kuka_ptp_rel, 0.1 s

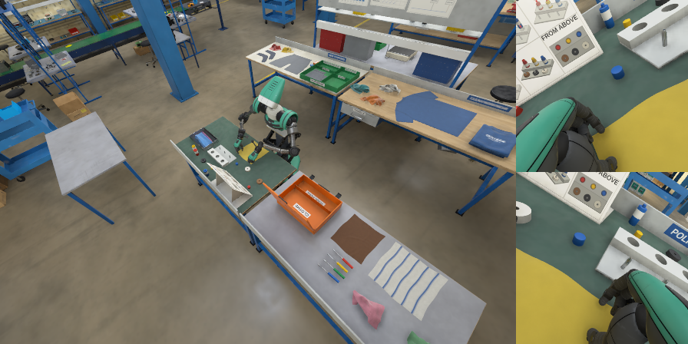R joints 41 41 -44 120 28 -77 55, 502 -95 15, 0 18 -98, 100 4 1, 22, tips 15 21 124, 15 73 126, 6 43 75, -10 40 66, -21 39 59. L joints 40 40 -42 119 28 -78 54, 505 101 15, 0 -17 -98, -100 3 0, 22, tips 14 -21 124, 15 -74 125, 7 -44 74, -10 -41 66, -21 -39 60. Torso joints 198. Base. Camera 1284 1379 1656, -34 -53 -78, -75 65 -12

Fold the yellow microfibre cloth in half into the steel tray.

R: PTP_REL {A1 0.07, A2 0.03, A3 0.09, A4 0.14, A5 0.10, A6 -0.16, A7 0.00}
R: GRIP(22.0)
L: PTP_REL {A1 0.08, A2 0.10, A3 0.15, A4 0.06, A5 0.20, A6 -0.08, A7 -0.09}
L: GRIP(22.7)
